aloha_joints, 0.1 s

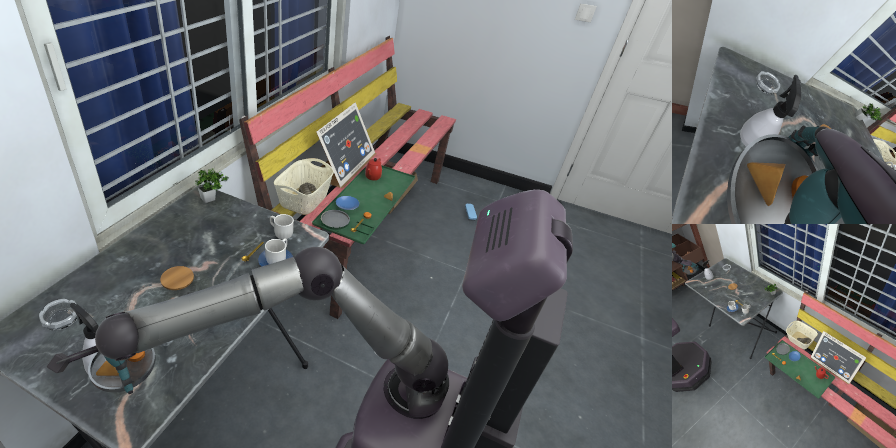R joints -25 44 26 58 -55 75 85, 621 320 908, 0 0 -100, 87 -49 0, 96, tips 16 -24 117, 21 116 119, 4 115 121, -12 112 120, -28 107 100. Torso joints 501. Base. Camera -2 654 1771, 33 -72 -62, -89 -46 7
[-0.444, 0.763, 0.450, 1.020, -0.961, 1.306, 1.480, 1.00, 0.016, -0.024, 0.117, 0.021, 0.116, 0.119, 0.004, 0.115, 0.121, -0.012, 0.112, 0.120, -0.028, 0.107, 0.100, 0.501, 0.000, 0.000, 0.000]

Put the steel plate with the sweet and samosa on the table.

[-0.443, 0.762, 0.451, 1.019, -0.961, 1.306, 1.479, 1.00, 0.013, -0.021, 0.117, 0.021, 0.105, 0.123, 0.005, 0.109, 0.122, -0.011, 0.106, 0.121, -0.028, 0.107, 0.100, 0.501, 0.000, 0.019, 0.000]
